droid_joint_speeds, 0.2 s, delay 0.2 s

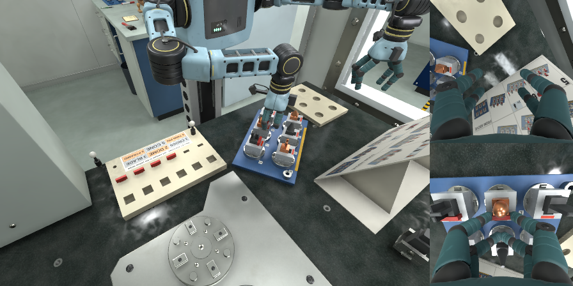R joints 80 28 -88 94 -99 88 126, 475 -72 84, 0 1 -100, -50 86 1, 25, tips 19 -21 130, 19 21 131, -19 4 126, -19 -6 126. L joints 93 27 -83 60 -92 98 81, 600 201 200, 0 0 -100, 66 75 0, 60, tips 19 38 131, 19 -38 131, -19 -38 131, -19 38 131. Torso joints 726. Base. Camera 819 -531 548, -59 39 -71, 57 82 -2

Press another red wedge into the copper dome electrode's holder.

[-0.03, -0.01, -0.02, -0.01, -0.02, -0.03, 0.00, 0.90, 0.000, -0.054, 0.025, 0.000, 0.076, 0.050, 0.000, 0.034, 0.024, 0.000, -0.035, 0.024, 0.00, 0.00, 0.00, -0.01, 0.00, 0.00, 0.00, 0.47, 0.000, 0.000, 0.000, 0.000, 0.000, 0.000, 0.000, 0.000, 0.000, 0.000, 0.000, 0.000, 0.000, 0.000, 0.000, 0.00]
